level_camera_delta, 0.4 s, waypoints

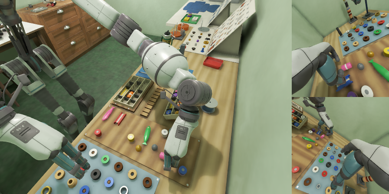R -246 410 162, 0 100 0, 89 0 -45, 119, tips 21 -14 152, 30 130 154, 6 130 155. L 78 543 211, -2 100 -4, 33 5 94, 20, tips 24 -30 133, 25 -86 135, 9 -54 93. Base. Camera 582, -2 73 69, 100 3 0

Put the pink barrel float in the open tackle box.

R500500500t500500500i500500500m500500500 L472514511500501499501t500500500m500500499 B500500500
